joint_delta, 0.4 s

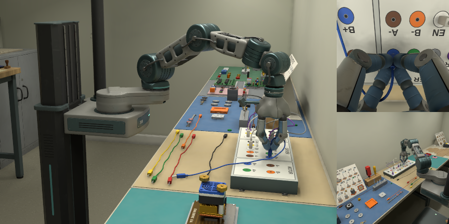R joints -23 52 53 57 0 70 -75, 659 -193 89, 0 0 -100, 70 71 0, 9, tips 0 -13 158, 14 0 158, 0 15 158, -14 0 158. Torso joints 556. Base. Camera 617 -1551 525, -21 95 -24, 98 22 1

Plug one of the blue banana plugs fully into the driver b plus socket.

R501499501500501500500491t500507497i490500495m500489495r510500495 B500500500
